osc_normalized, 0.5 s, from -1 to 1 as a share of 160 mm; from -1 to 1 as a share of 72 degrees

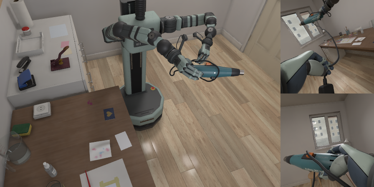R 758 22 481, 62 70 -35, 78 -52 34, 38, tips 4 9 103, 19 59 105, 9 58 106, -9 57 102. L 446 242 243, 12 -49 -86, -91 30 -30, 0, tips 11 -47 99, 17 -36 103, 4 -31 99, -10 -38 103. Camera 1254 -400 1025, -64 21 -74, 32 95 0

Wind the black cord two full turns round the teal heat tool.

[0.123, -0.103, -0.855, -0.057, 0.005, 0.018, 0.45, 0.000, 0.000, 0.000, 0.000, 0.000, 0.000, 0.000, 0.000, 0.000, 0.000, 0.000, 0.000, 0.033, 0.191, 0.758, 0.026, -0.180, 0.025, 1.00, 0.000, 0.000, 0.000, 0.000, 0.000, 0.000, 0.000, 0.000, 0.000, 0.000, 0.000, 0.000]
